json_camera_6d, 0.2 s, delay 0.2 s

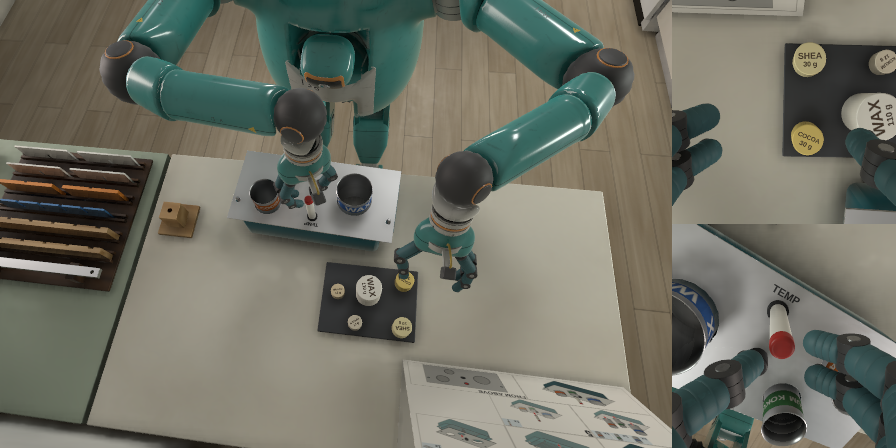R -55 -58 774, -3 38 92, -92 35 -17, 23, tips 0 -21 146, 12 19 147, -12 20 146. L 166 91 717, -1 64 77, -99 -12 9, 75, tips 0 46 145, 12 -46 147, -12 -46 146. Base. Camera 870, -4 -38 -92
{"right": {"position": [-0.055, -0.058, 0.774], "rotation": [0.393, 0.855, -0.340, -0.919, 0.354, -0.173], "gripper": 0.023, "thumb": [0.000, -0.021, 0.146], "index": [0.012, 0.019, 0.147], "middle": [-0.012, 0.020, 0.146]}, "left": {"position": [0.166, 0.091, 0.717], "rotation": [-0.154, 0.756, -0.636, -0.988, -0.122, 0.094], "gripper": 0.075, "thumb": [0.000, 0.046, 0.145], "index": [0.012, -0.046, 0.147], "middle": [-0.012, -0.046, 0.146]}, "base": [0.000, 0.000, 0.000]}

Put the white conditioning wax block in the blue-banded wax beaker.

{"right": {"position": [-0.132, -0.086, 0.764], "rotation": [0.252, 0.865, -0.434, -0.968, 0.224, -0.114], "gripper": 0.024, "thumb": [0.000, -0.022, 0.146], "index": [0.012, 0.020, 0.147], "middle": [-0.012, 0.020, 0.147]}, "left": {"position": [0.089, 0.103, 0.762], "rotation": [-0.296, 0.725, -0.622, -0.954, -0.260, 0.151], "gripper": 0.075, "thumb": [0.000, 0.047, 0.145], "index": [0.012, -0.046, 0.147], "middle": [-0.012, -0.046, 0.146]}, "base": [0.000, 0.000, 0.000]}
